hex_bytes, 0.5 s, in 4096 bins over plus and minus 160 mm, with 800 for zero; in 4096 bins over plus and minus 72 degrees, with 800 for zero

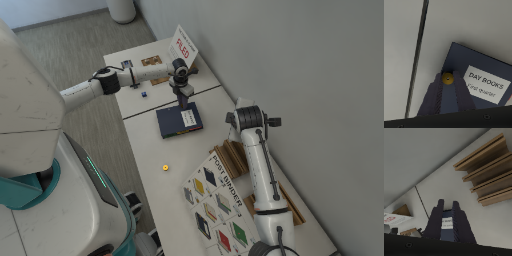R 155 605 393, 9 84 53, -22 54 -81, 18. L -59 835 649, 0 100 0, 72 0 -69, 22. Base. Camera 887, -1 86 51, 100 1 0

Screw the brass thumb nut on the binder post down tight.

800800800800800800DCB8008008008007FF85ABB2800800800
